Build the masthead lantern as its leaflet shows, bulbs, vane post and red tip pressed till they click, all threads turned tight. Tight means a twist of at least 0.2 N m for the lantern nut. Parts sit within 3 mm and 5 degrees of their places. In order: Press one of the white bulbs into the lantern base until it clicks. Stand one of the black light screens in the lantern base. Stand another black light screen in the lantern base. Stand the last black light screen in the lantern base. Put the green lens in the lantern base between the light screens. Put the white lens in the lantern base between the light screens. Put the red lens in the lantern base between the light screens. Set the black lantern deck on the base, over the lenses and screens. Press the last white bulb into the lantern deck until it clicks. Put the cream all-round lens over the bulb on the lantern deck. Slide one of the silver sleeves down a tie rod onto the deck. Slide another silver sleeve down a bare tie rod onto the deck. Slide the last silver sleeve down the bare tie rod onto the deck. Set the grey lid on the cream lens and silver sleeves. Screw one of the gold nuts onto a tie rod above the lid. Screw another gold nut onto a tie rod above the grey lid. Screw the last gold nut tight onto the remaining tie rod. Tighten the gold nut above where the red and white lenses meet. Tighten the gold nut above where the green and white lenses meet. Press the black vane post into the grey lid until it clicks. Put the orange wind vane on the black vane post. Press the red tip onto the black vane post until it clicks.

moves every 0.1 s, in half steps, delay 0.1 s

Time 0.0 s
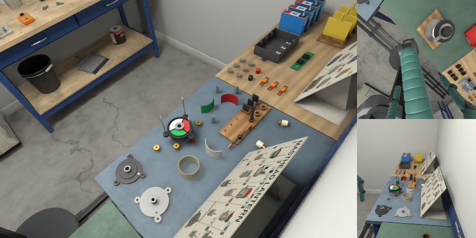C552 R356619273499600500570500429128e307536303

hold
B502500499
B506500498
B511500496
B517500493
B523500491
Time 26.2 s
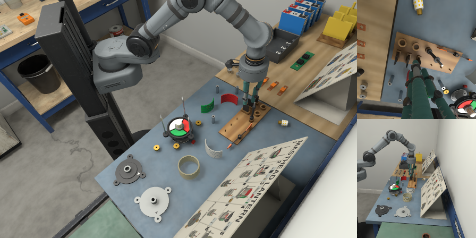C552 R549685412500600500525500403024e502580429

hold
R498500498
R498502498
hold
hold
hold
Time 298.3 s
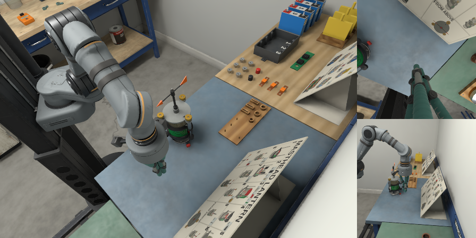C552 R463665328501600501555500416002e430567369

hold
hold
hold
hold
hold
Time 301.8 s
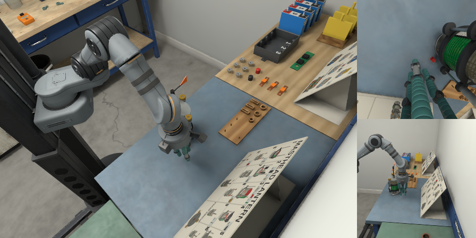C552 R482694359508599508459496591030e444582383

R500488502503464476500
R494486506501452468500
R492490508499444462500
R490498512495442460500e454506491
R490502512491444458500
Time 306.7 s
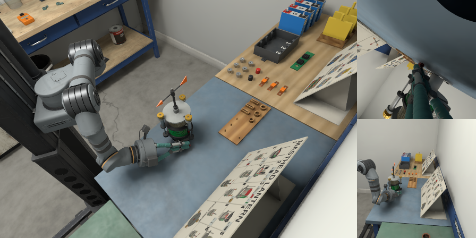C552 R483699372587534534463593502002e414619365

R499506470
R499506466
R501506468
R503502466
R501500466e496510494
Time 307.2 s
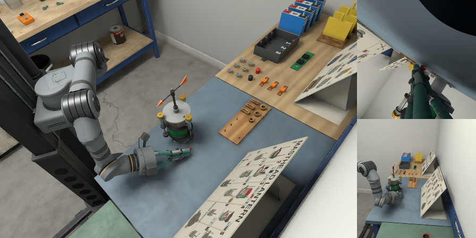C552 R483700364587535535462593502002e414620361

R499500466e496508492
R499500468
R501500468500502500500
R501500474
R501500482
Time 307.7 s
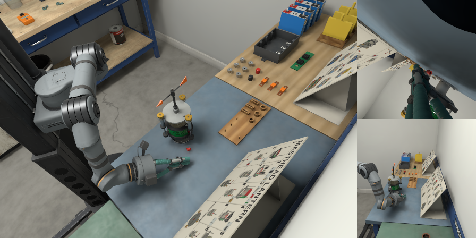C552 R483700355587535534462593502002e414623358

R500500486
hold
R500500498
hold
hold
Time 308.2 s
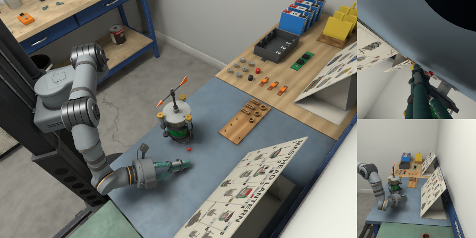C552 R483700353587535534462593502002e414624356

hold
hold
R500488500506502504500
R500476502516508512500
R498474506533516527500
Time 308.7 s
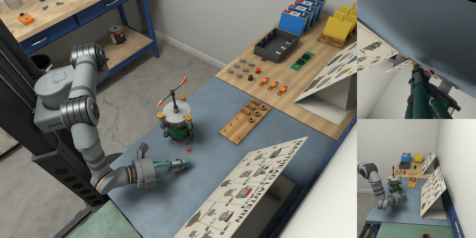C552 R483698352587536534460592506002e414622356

R498478510549524539500
R498484514555530544500
R495488520555534546524
R495490524555538546500
R495492524553540544500
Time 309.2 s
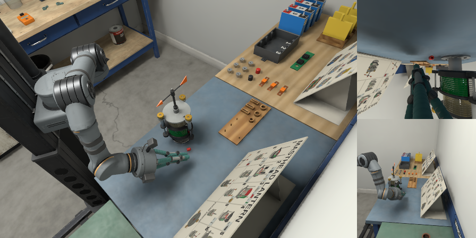C552 R482693356580552532440558556006e417606360

R495496524551542543500
R495496524549544543500
R495494526549546543500
R495496526547548543500
R495500522543550541500
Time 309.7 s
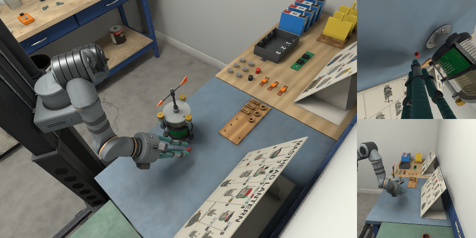C552 R481692363568567529461500592026e422591366

R495504520539550537500
R498508514529538529500
R500508508519524519500
R500506500510512510500
hold
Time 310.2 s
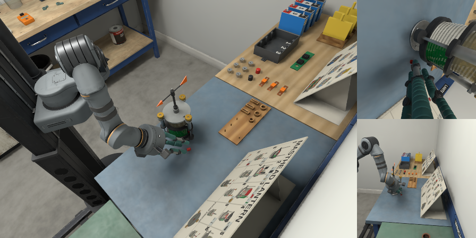C552 R480693367559576527498468595026e426584370

hold
hold
R508510506498500498500
R516520510
R518524513
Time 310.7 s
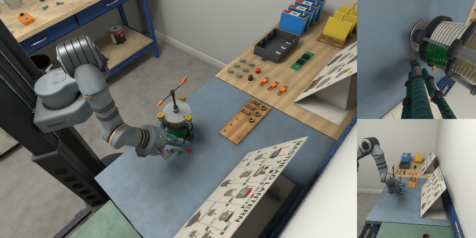C552 R481695368559577527499468595026e427585371

R518524509
R516520506
R512514506
R506508504
hold
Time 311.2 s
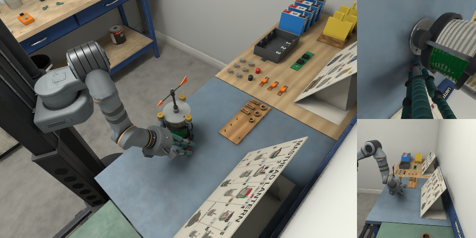C552 R485700370559577527499468595026e431590371

hold
R500502500500500500487
hold
hold
hold
hold
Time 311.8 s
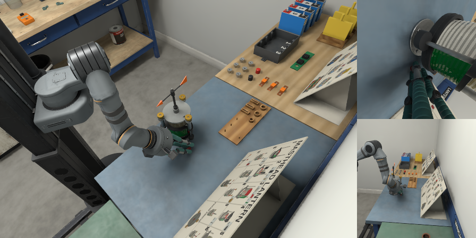C552 R485701370559577527499468595017e431590371

hold
hold
hold
R502494486
R503490470
R503492456
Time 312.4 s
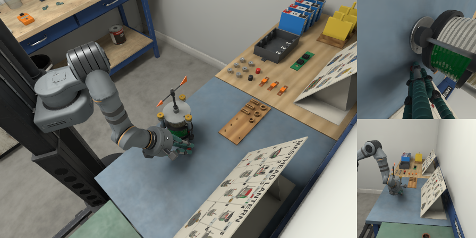C552 R485700368559577526499468595016e431590370

R504498446
R504500444e497512470
R504502446
R503506462498502498500
R503508480
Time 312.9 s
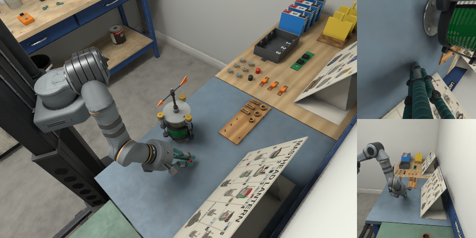C552 R486700354559577527499468595016e431592362

R502506494
R500502498500500500500
R500500500
hold
hold
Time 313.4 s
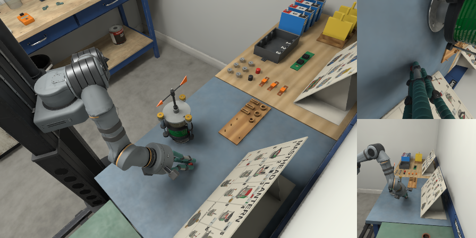C552 R486701353559576526499468595016e431594360

hold
hold
R500500502
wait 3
R500500500500500500510
R500500500500500500509
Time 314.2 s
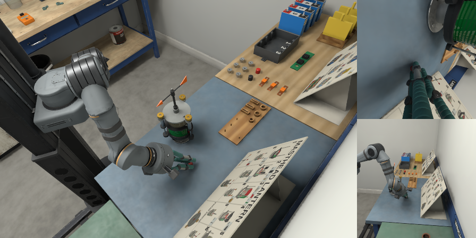C552 R486701353559576526499468595016e431593361

hold
hold
R500490500
R500474500
R500468500498500508500
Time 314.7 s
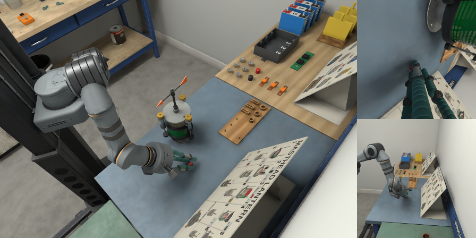C552 R486699353559576526499468595025e430593361

R500476502493504522500
R504486504489506534505
R508494504487508542500
R510500502485508544500
R510502502483508544500
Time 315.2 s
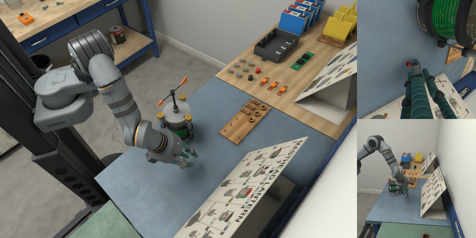C552 R487694354537591517511477597030e436582370

R512502502483510544500
R510504504483510542500
R506506502485510534500
R502506500489506522500
R498504498494504512500
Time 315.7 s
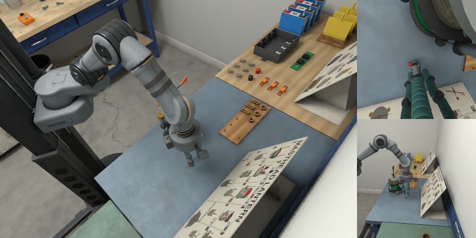C552 R489695354504600502523497597030e450582378

hold
hold
hold
R498516498500496500500
R496532496500494502500
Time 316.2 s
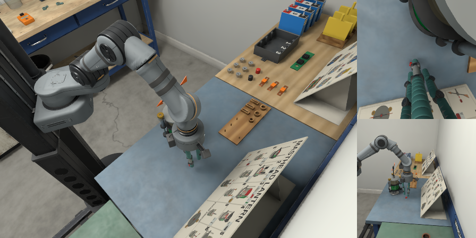C552 R489696354501600500523500597030e452584380

R498534498
R500526500
R500514500
hold
hold
